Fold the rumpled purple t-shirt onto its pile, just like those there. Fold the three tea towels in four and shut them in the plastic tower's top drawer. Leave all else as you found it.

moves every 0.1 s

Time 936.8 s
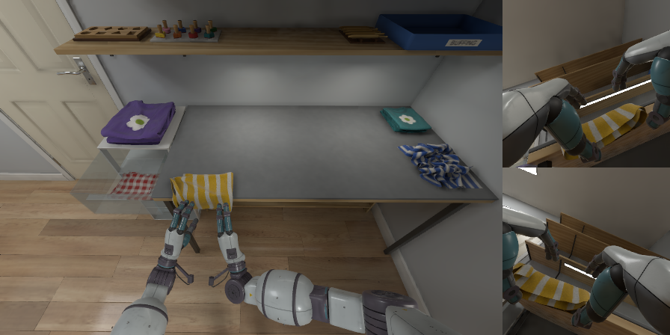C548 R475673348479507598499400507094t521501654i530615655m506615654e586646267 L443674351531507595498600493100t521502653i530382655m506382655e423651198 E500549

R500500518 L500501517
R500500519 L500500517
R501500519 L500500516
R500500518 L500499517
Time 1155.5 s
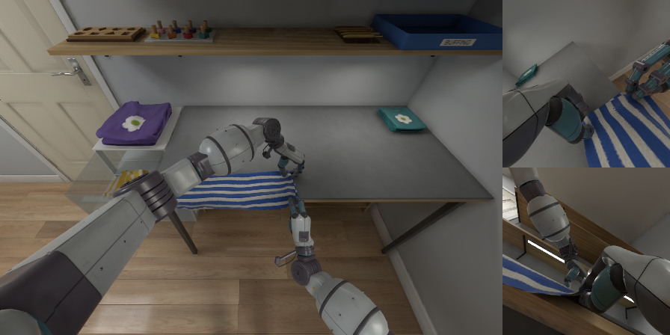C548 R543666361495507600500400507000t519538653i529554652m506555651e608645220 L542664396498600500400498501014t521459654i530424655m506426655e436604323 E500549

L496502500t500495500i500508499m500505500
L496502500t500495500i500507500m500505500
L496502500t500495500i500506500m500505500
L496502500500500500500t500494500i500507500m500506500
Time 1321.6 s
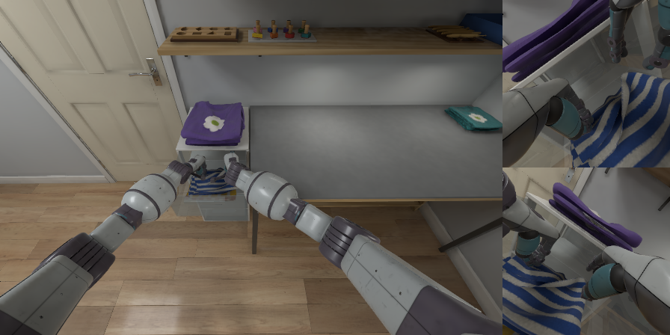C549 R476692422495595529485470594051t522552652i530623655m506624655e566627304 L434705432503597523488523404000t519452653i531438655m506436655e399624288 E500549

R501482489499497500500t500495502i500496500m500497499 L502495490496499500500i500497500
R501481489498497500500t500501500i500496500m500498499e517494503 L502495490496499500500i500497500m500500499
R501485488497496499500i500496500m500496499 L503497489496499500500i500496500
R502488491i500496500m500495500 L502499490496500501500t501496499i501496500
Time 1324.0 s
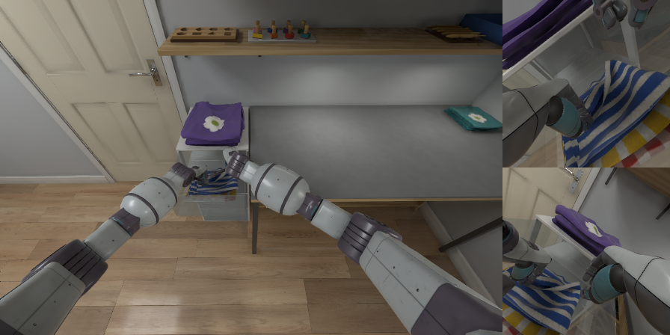C548 R477677415495597524480475595016t522552653i529588655m506587654e577624305 L437710417501600504491504400000t517446651i530441654m504441654e395625285 E500549

Ri500494500m500495500
Ri500494500m500495500 Lt509465483i498523488
Ri500494500m499495500
Ri500494500m499495500
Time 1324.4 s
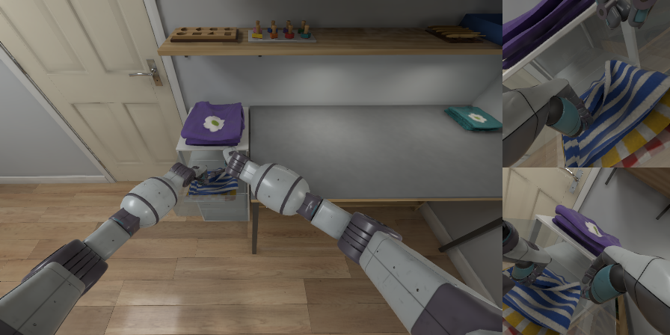C548 R477677415495597524480475595009t522552653i529581655m506581655e577624305 L437710417501600504491504400000t517445652i530441654m504440654e395625285 E500549

Ri500494500m500495500 Lt509466483
Ri500494500m500495500
Ri500494500m500495500
Ri500494500m500495500
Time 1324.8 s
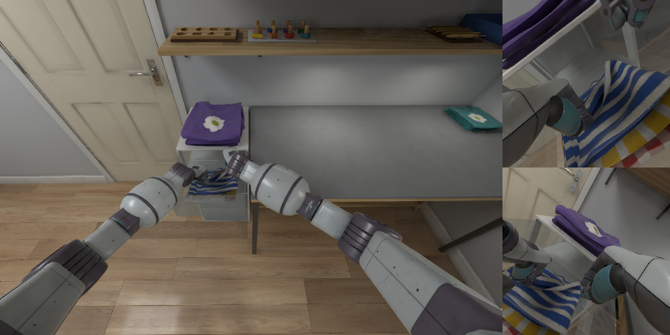C548 R477676415495597524480475595002t522552653i529573655m506575655e577624305 L437710417501600504491504400000t517445652i530441654m503440654e395625285 E500549

Ri500494500m500495500 L499501502
Ri500493500m500495500
Rm500495500 L499500503
Rm500494500 L500500503
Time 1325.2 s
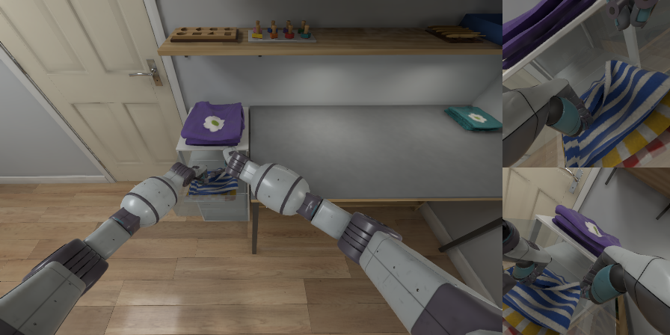C548 R477676415495597524480475595000t521551654i529567656m506568655e577624305 L437710418501600504491504400000t517445652i530441654m503440654e396625286 E500549

Rt500506498i500494498m500499499 L500500503501500500500
Rt500503499i500496498 L500500503
Ri500497499 L500500505502500500500
Rt501504499i500496499m501500500 L500500508502499500500
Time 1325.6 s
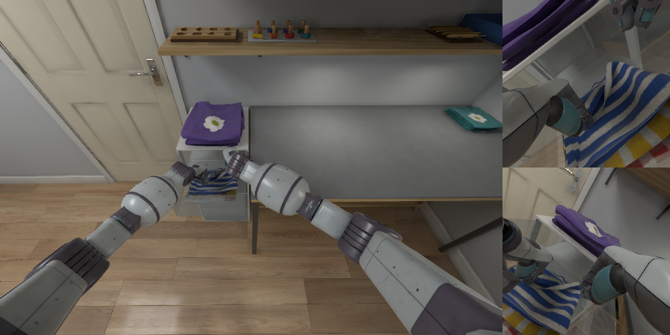C548 R477676415495597524480475595000t521551653i530566655m506567654e577624305 L437710420501600506491506401000t517445652i530441654m503440654e396625287 E500549

Rm500499500 L500501508502499500500
L500500508
L500501507502500500500
Ri500497498 L500501507502499500500
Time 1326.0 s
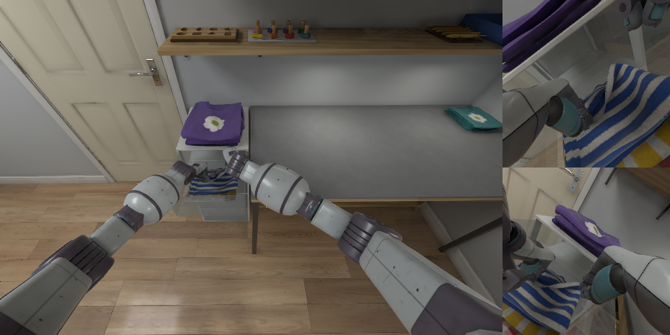C548 R477676415495597524480475595000t521551653i530566655m506566654e577624305 L437710423501600508492508401000t517445652i530441654m503440654e399625288 E500549

Rm500501500 L500501507502499500500
L500500508502500500500
Ri500496499 L500501508502500500500
Rt500503499 L500501506502499500500
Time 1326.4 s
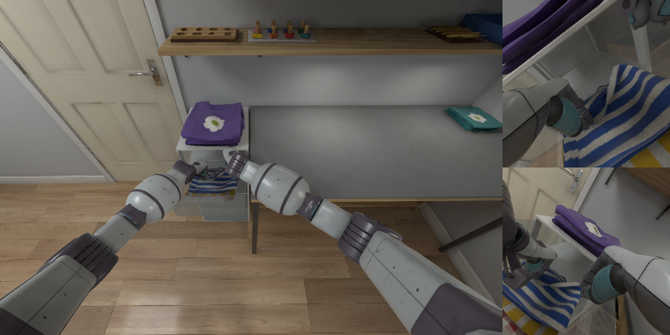C548 R477676415495597524480475595000t521552653i530566655m506567654e577624305 L437710426501599511493511401000t517445652i530441654m503440654e401625290 E500549

Rm500499500
hold
hold
Ri500497499
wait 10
Rt500502499
hold
Rt500503499
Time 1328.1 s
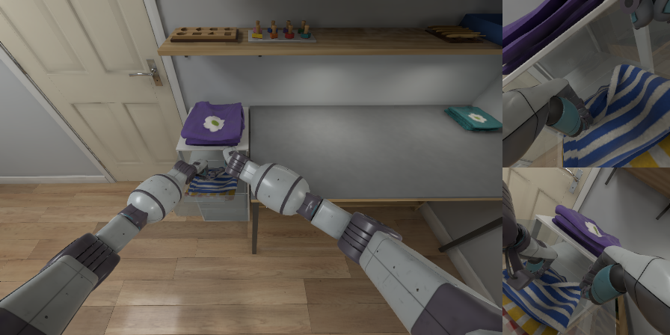C548 R477676415495597524480475595000t521551653i531566655m506566654e577624305 L437710427500599512493512401000t517445652i530441654m503440654e401625290 E500549

L500500500
L500497500
L500495500
L500494500499500500500
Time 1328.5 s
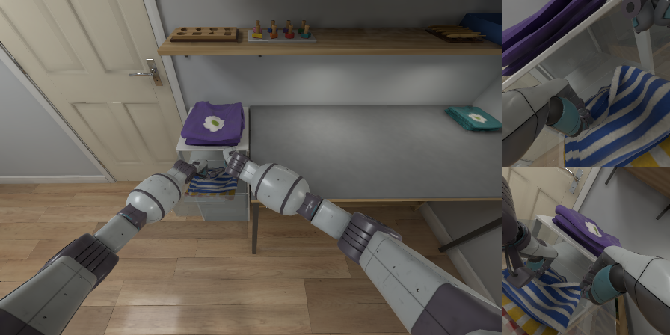C548 R477676415495597524480475595000t521551653i531566655m506566654e577624305 L437708426500599512494512401000t517445652i530441654m503440654e401625289 E500549

L500494499
hold
hold
hold
Lt504504502i500496501m502496501
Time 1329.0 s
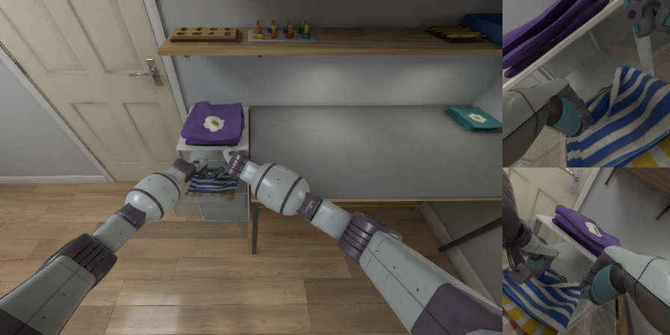C548 R477676415495597524480475595000t521551653i531566655m506566654e577624305 L437707426500599511493511401000t517445652i530441654m503440654e400625289 E500549

Li500495501
Lt503504501i500495501m502496501
Lt502502500i500498500m500498500
L500500499t502500500
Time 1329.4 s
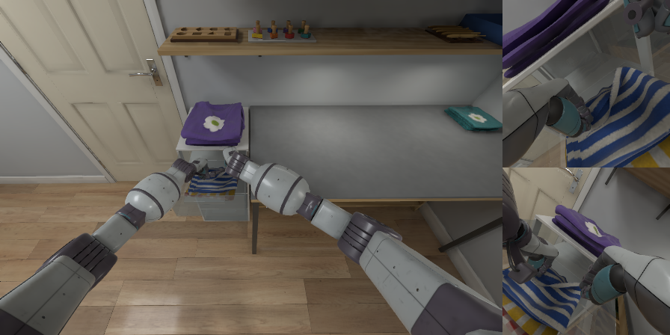C548 R477676415495597524480475595000t521551653i531566655m506566654e577624305 L437707426500599511493511401000t519448653i530435655m505435655e400625289 E500549

L500500498t501504500i501496500m500495500
L500500496499500500500t501513501i501488501m499489501
L500500495499499500500t501517500i501484501m500486500
L500500495i499489500
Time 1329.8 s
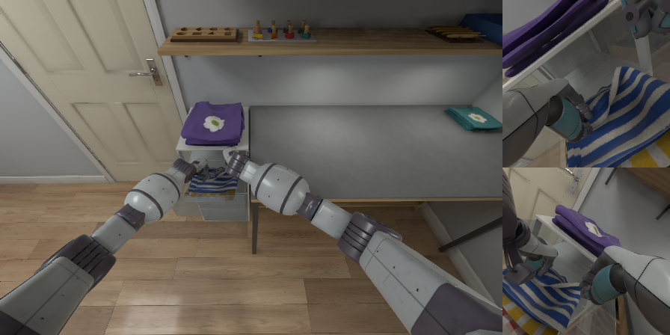C548 R477676415495597524480475595000t521551653i531566655m506566654e577624305 L437707425500599510494510401014t520459653i531424656m504425655e399625288 E500549

L500500495t501506500
L500500495499499500500
L500501495m501499500
L500500495t501499500
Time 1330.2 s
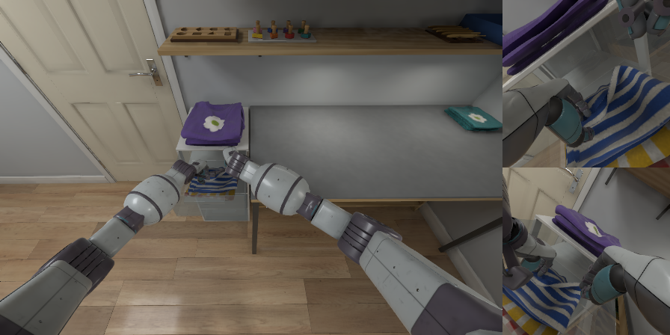C548 R477676415495597524480475595000t521551653i531566655m506566654e577624305 L437707423500600509495509401025t521465653i530419655m505420655e398626287 E500549

L500500495499499500500
L500500496
L500503498
L500504499
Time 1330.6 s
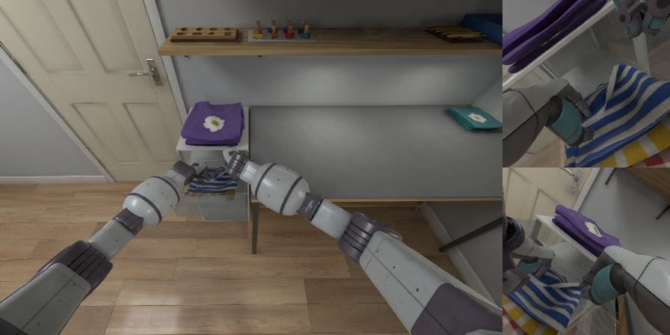C548 R477676415495597524480475595000t521551653i531566655m506566654e577624305 L437708421500600509496509400025t521464653i530419655m506419655e398626285 E500549

L501505500
L500505500
L500505500
L500504500
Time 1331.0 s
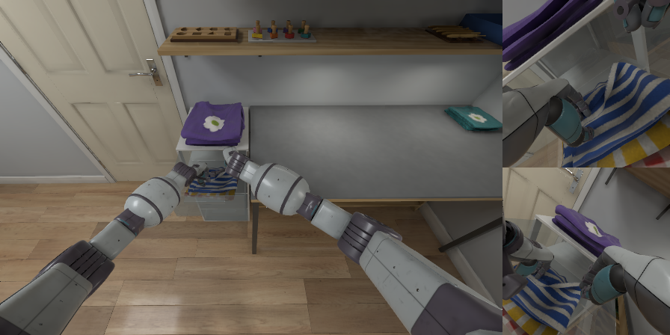C548 R477676415495597524480475595000t521551653i531566655m506566654e577624305 L437710421500600509496509400024t521464653i530419655m506419655e399627286 E500549

L500503500
hold
Li500501499
Lm500500499
hold
Li499500500
Lt500502500i499498500m500499500
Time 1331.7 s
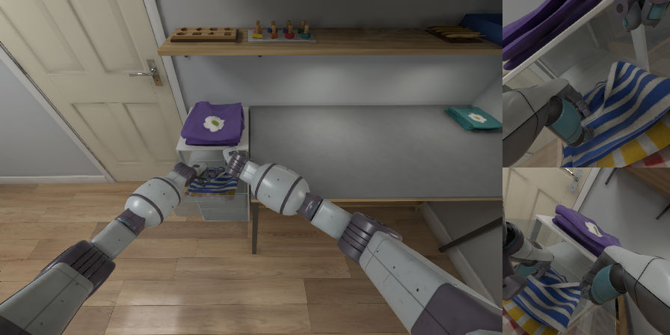C548 R477677415495597524480475595000t521551653i531566655m506566654e577624305 L437710421500600509496509400024t521464653i530420654m506419654e399627286 E500549

Lt500506500i499494500m500495500
L500502501t500511500i500489500m500490500
Lt500516501i500486500m500486500
L500502501499500500500t500520500i501488500m500484500
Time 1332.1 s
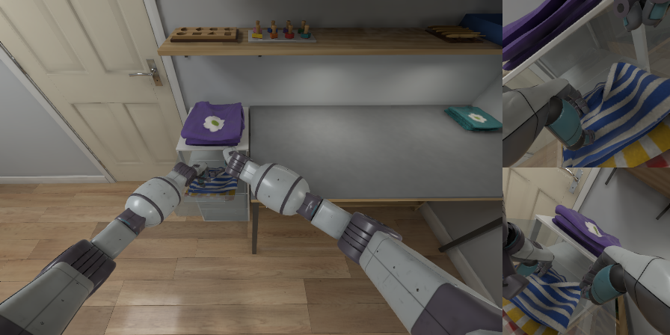C548 R477676415495597524480475595000t521551653i531566655m506566654e577624305 L437710422500600509496509400045t521473653i529407654m506407654e399627286 E500549

Lt501522500i501488500m500483500
L499502501t501523499i500489500m500484499
L500502501499500500500t501523499i500487500m500490500
Lt500522498i500485500m500494501
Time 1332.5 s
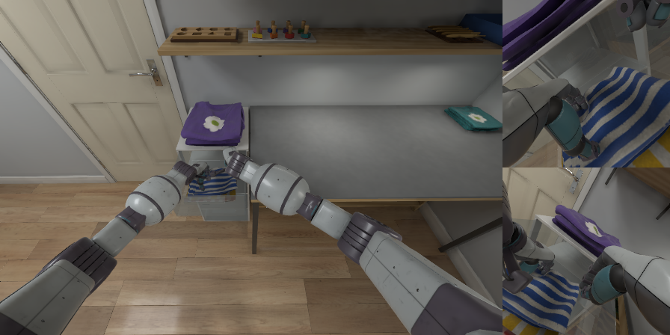C548 R477677415495597524480475595000t521551653i531566655m506566654e577624305 L437710422500600507496507400086t522498652i530392654m506390654e400626287 E500549

L500503500t500520497i500484499m500496501
L500502500t500516498i500491500m500494501
L500501501500500500500t500514498i500495500m500492500
Lt500511498i500495501m500490500
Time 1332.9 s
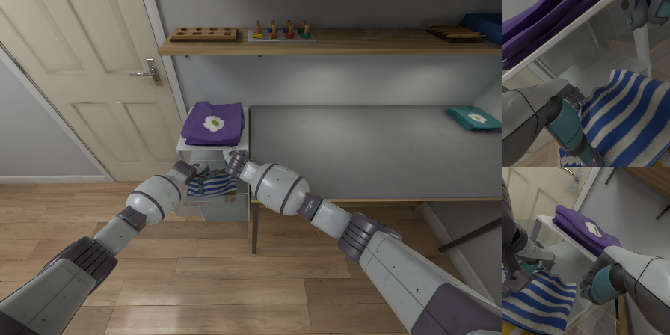C548 R477676415495597524480475595000t521551653i531566655m506566654e577624305 L437710423500600506496506400117t522518650i530379654m506382655e400626288 E500549

L501501501499500500500t500509497i500496501m500489500
L501501501t500506497i500493500m500491500
L500500502t500502499
Lt499493503e498497503
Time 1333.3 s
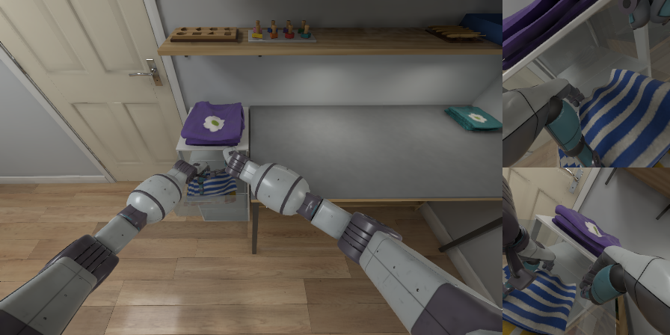C548 R477676415495597524480475595000t521551653i531566655m506566654e577624305 L437710423500600505496505400119t522525647i530372654m506371655e401626289 E500549

L500500501t501489505
L500500502t500489504
L500501502499500500500t500491503
Lt499493502
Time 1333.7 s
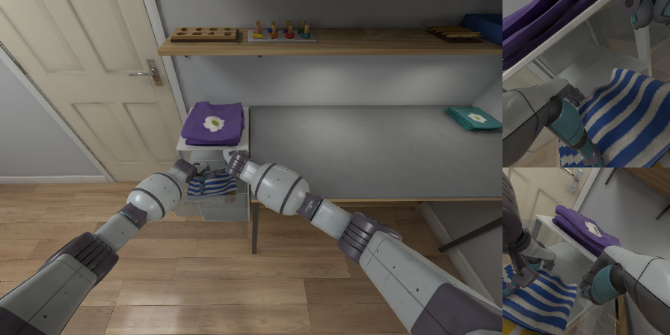C548 R477676415495597524480475595000t521551653i531566655m506566654e577624305 L437710424500600505496505400119t522514652i530372654m506371655e401625290 E500549

L500501502t499494502
hold
L500501501500500500500
L500501501
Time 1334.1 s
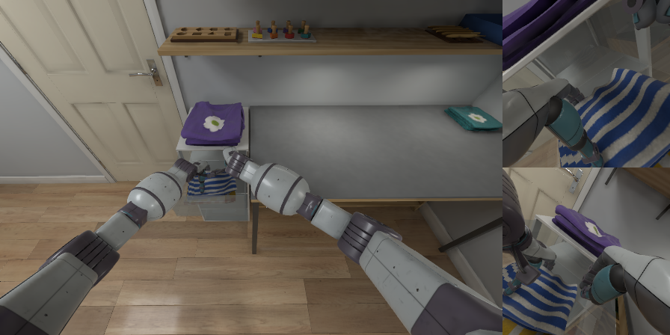C548 R477676415495597524480475595000t521551653i531566655m506566654e577624305 L437710424500600504496504400119t521512652i530372654m506371655e401624291 E500549

L500501502500500500500
L500501502499500500500
hold
hold
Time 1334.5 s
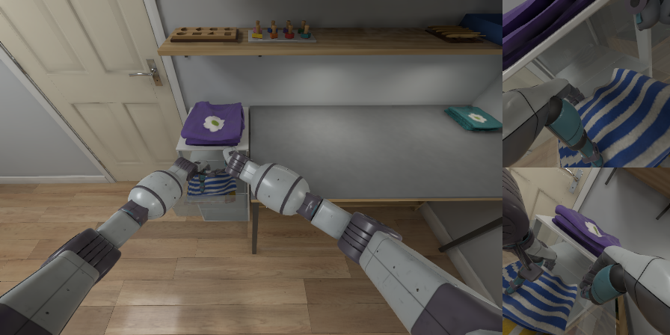C548 R477676415495597524480475595000t521551653i531566655m506566654e577624305 L437710424500600503496503400119t521512653i530372654m506371655e402624292 E500549

L500501501
L500501502500500500500t500499500
L500501502
L500500502t501499500
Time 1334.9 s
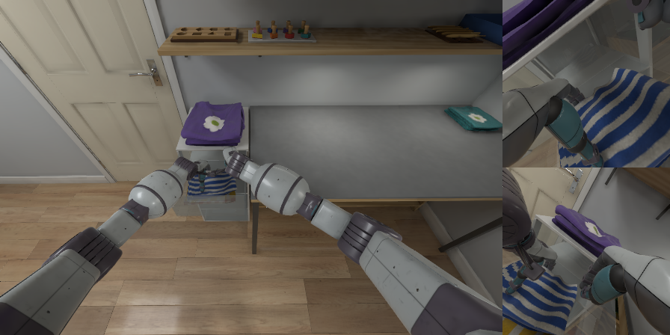C548 R477676415495597524480475595000t521551653i531566655m506566654e577624305 L437711425500600502496502400119t521512652i530372654m506371655e402624293 E500549

L500500502500500500500
hold
L500501501499500500500
L499501501t501500500
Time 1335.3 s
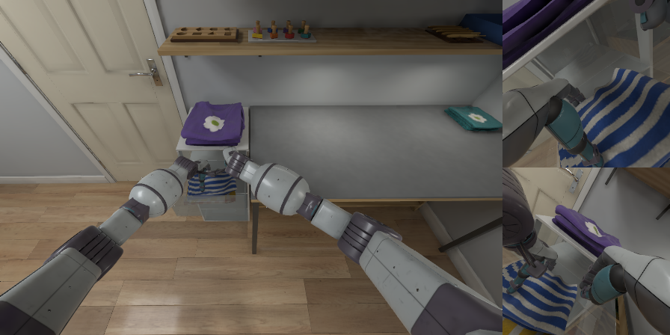C548 R477676415495597524480475595000t521551653i531566655m506566654e577624305 L437710425500600501496501400119t522512652i530372654m506371655e403623294 E500549

hold
L500501500
Lt499500500
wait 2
Lt500499500
hold
Lt500499500
Lt500498500
hold
Lt500497500
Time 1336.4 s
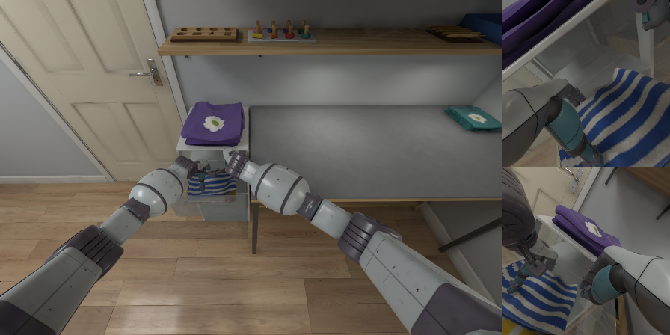C548 R477676415495597524480475595000t521551653i531566655m506566654e577624305 L437711426500600501496501400118t522509652i530372654m506371655e403623294 E500549

Lt500496501
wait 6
Lt501499500
L500499500501500500500
L500496500503500500500
L500495500504500500500
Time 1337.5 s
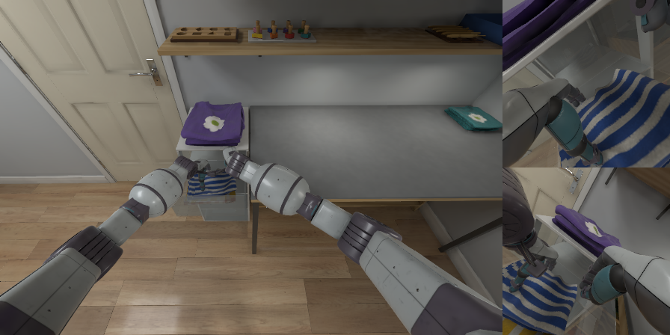C549 R477677415495597524480475595000t521551653i531566655m506566654e577624305 L437710426500600503496503400116t522508652i530372654m506371655e402623293 E500549

L500494500504500500500t499503500
L500493501504500500500t499505500
L500493501504500500500
L500493500505500499500t500502500
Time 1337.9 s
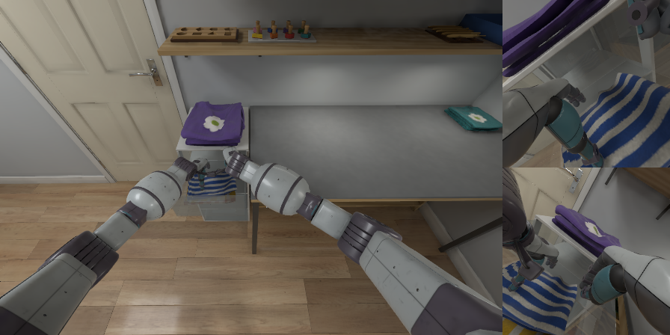C548 R477676415494597524480475595000t521551653i531566655m506566654e577624305 L437707426500600509496509400119t521512652i530372654m506371655e400624290 E500549

L500493499505501499500
L499492499505501500500
L499492500505501500500
L499493499505501500500
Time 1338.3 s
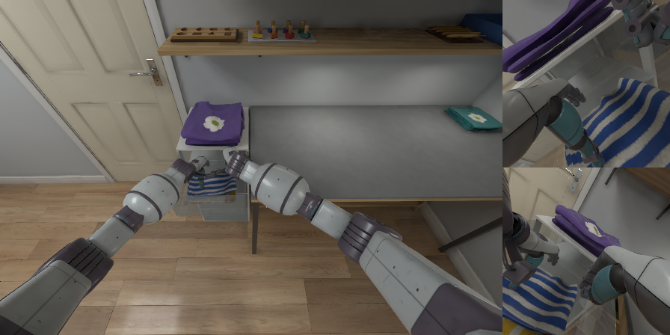C548 R477676415494597524480475595000t521551653i531566655m506566654e577624305 L437703426501599516495516401119t522513652i530372654m506371655e398626286 E500549

L499492499506501499500
L499490497505501499500
L497488492503502500500
L496485489502502500500
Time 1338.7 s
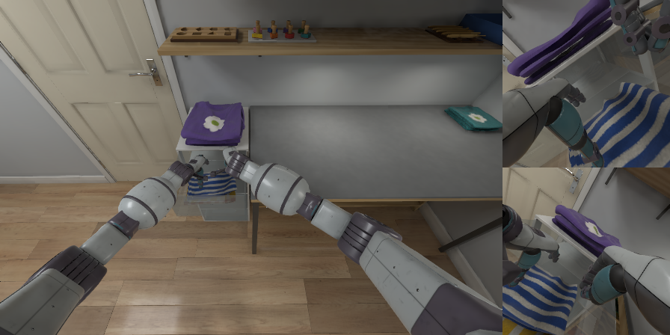C548 R477677415494597524480475595000t521551653i531566655m506566654e577624305 L436699425501597522493522403119t522513652i530371654m506371655e394627282 E500549

L495484487501502500500
L496486486501502500500
L494485487501502500500
L495483487501503499500
